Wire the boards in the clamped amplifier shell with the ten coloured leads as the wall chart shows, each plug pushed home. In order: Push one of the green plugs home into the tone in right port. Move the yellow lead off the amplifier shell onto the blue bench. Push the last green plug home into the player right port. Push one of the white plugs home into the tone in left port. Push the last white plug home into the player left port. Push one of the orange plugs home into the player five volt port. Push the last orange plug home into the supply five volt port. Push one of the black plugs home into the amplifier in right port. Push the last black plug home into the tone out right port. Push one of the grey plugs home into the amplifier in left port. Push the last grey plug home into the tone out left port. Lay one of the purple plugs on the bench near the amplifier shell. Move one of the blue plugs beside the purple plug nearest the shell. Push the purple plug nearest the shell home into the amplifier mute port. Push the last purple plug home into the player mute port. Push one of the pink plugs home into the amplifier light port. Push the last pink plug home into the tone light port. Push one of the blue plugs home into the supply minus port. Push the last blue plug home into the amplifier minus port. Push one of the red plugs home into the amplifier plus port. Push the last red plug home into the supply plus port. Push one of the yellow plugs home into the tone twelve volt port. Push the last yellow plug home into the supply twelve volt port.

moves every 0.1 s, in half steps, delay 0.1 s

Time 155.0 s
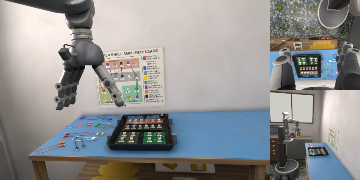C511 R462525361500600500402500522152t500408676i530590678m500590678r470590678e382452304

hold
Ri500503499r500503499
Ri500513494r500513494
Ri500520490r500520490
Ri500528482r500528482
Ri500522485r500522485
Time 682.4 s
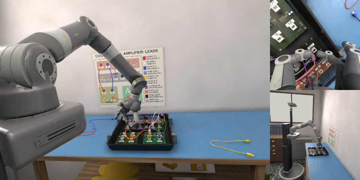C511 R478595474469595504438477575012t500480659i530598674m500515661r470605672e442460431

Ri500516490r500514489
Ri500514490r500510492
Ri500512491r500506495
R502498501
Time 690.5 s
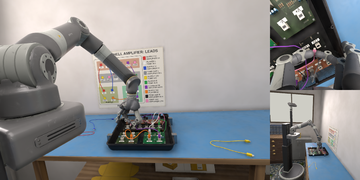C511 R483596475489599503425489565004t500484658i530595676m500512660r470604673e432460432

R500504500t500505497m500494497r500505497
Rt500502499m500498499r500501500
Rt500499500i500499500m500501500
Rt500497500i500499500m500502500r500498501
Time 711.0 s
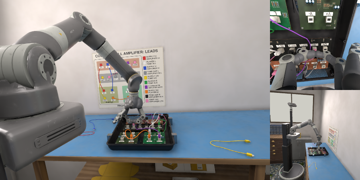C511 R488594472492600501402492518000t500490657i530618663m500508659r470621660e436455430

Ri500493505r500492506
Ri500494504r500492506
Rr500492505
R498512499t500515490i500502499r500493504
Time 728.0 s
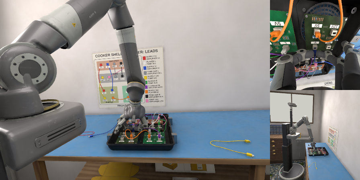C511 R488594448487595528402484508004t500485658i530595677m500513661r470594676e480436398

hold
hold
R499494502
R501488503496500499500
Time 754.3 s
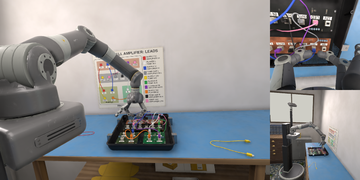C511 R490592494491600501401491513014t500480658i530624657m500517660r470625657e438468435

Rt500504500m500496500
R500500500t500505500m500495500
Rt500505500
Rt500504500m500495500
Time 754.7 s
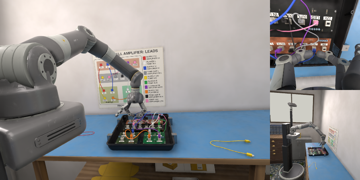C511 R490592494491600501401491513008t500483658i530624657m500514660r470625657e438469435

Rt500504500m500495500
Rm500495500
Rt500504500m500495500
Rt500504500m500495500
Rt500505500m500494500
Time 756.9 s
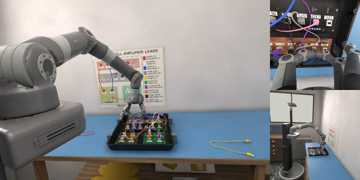C511 R490593494492600501401492513000t500489657i530595676m500507660r470607671e438470436

R500498500t500510494i500507497m500482488r500505496
R500500500500500500500t500500498i500516491m500497496r500509493
Rt500493501i500522487m500508500r500517486
R500498500t500492501i500518489m500510501r500518486
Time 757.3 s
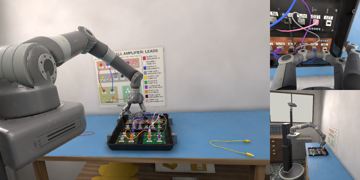C511 R490593494492600501401492513000t500488657i530604671m500508659r470608670e438469435

R501492498499500497500t500491501i500513491m500511501
R502482494498500489500t500493501i500510492m500506501
R503474492497500478500t500496501m500502500r500504496
R501464490495500466500t500500501m500499500
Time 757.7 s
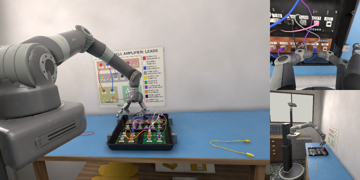C511 R491590493498600500401498513015t500480658i530622659m500518660r470624658e435468435

R502458488492500455500t500502500
R503452491492498444500r500504497e371510487
R503448492491498440500
R498442493492500444500r500503497
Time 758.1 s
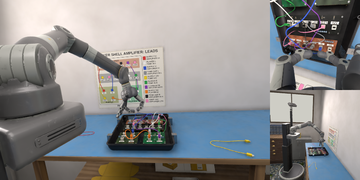C511 R492580491532595496406532512013t500481658i530625657m500517660r470623659e413466433

R493438495494502451500
R477442494494508468500
R458452492496516486500
R436470488499526504500
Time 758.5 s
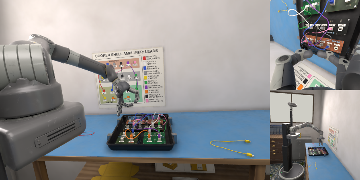C511 R489567489557582490420558514013t500481658i530625657m500517660r470625657e390474428

R415486483500534519500
R397500479501540528500
R388512475501544534500e523456495
R386520475502546537500e527456497
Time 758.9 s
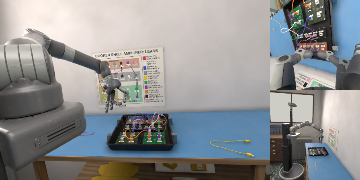C511 R469565485540589478418545536013t500481658i530625657m500517660r470625657e387469425

R385522477504546537500e525460496
R384526474504548537500e529458495
R385526472504548537500e534456495
R386526475503548539500
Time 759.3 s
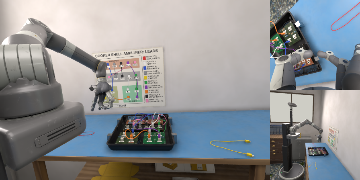C511 R443571479507596473427523565013t500481658i530625657m500517660r470625657e391459423

R384528474503548539500
R387530473503550539500
R388530474505550540500
R397534474506546538500
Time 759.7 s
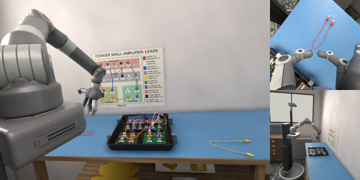C511 R417577474471594481452503588013t500481658i530625657m500517660r470625657e395452421

R405540475504544535500
R416546479505542534500
R426552480505538529500
R443550482504532525500
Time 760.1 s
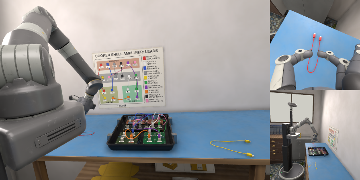C511 R396586469445584498483492598013t500481658i530625657m500517660r470625657e400449421

R456546487503526520500e515528522
R469536491503518516500e508530520
R479528493503512510500e508522513
R489516496502506505500e507514509
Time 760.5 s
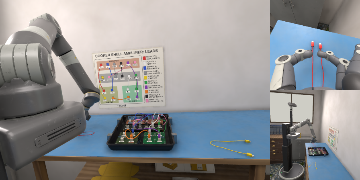C511 R387595467435576509501489599013t500481658i530625657m500517660r470625657e402455425

R496508499
hold
hold
hold
R494500498
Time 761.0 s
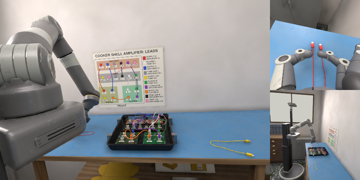C511 R386597467434575511503488599013t500481658i530625657m500517660r470625657e403456427

R486504497
R479508499
R475512498
R477516498
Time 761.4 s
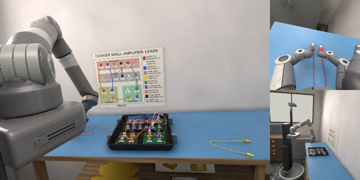C511 R383598466434575511503488599013t500481658i530625657m500517660r470625657e402457426

R482520498
R488520498
R492518499
R496514501
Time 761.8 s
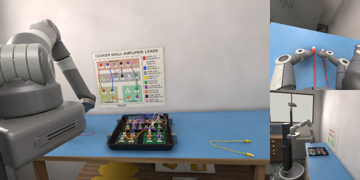C511 R379602466434575511503489599013t500481658i530625657m500517660r470625657e400460427

R498512499
R498508499
R498504499
hold
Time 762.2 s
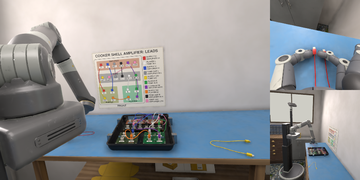C511 R378605466434575511503489599012t500481658i530625657m500517660r470625657e400462428

hold
hold
Rt500504500m500495500
hold
Rt500504500m500495500
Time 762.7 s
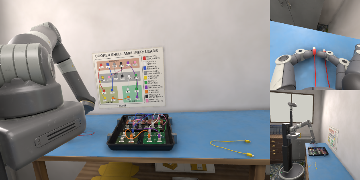C511 R378605466434575511503488599009t500483657i530625657m500515660r470625657e400462428

Rt500499500m500499500
Rt500501499i500498502m500497498r500498502
Rt500503498i500493506m500493496r500493506
Rt500505497m500491495
Ri500492506r500493506
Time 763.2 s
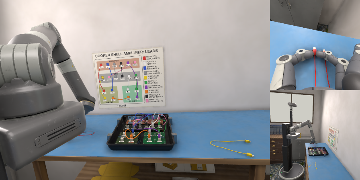C511 R378605466434575511503488599006t500484657i530623658m500513660r470623658e400462428

R500502500t500506497i500492506m500491496r500492506
Ri500492506
R501500498i500492505r500492506
R499496497i500492505r500492506
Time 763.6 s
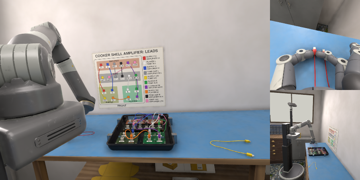C511 R378605466435575512503487599005t500484658i530613666m500512660r470620661e399462428

R499486497i500492505e496492494
R501474498i500492505r500492506e497482490
R500470500t500505497i500492505m500493496r500492505e501478490
R499472502t500503498i500494503m500496498r500492505e501482492
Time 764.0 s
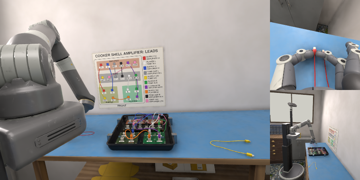C511 R378602466435575511503488599005t500484658i530604672m500512660r470612667e399460427

R500482500i500498501m500497499r500492505
Ri500501499r500493504
R500498500m500497498r500496502
Rt500503499i500503498m500496498
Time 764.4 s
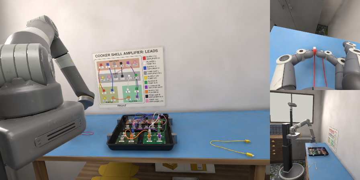C511 R378598466435575511503488599005t500484657i530599675m500512660r470603672e399456425

hold
R500496500500498500500t500504498i500501499m500494497
R501484503503494497500t500505497i500498501m500492496r500498501
R500466506508490494500i500496502r500496502
